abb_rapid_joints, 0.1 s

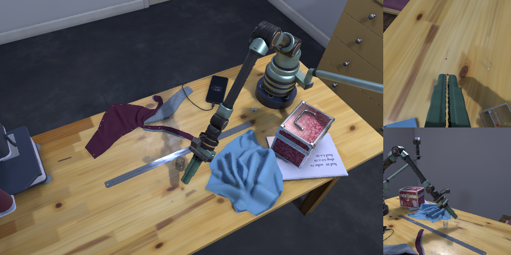R joints -22 48 96 -8 -172, 565 229 817, 65 26 -71, 28 -96 -10, 3. Camera 806 680 1771, -30 -53 -79, -89 46 3
MoveAbsJ [-22.1,47.7,95.6,-7.7,-172.0], vmax, fine, tool0;
g_MoveTo 2.7;

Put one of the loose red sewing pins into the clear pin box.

MoveAbsJ [-22.1,47.7,95.5,-7.5,-172.0], vmax, fine, tool0;
g_MoveTo 5.1;
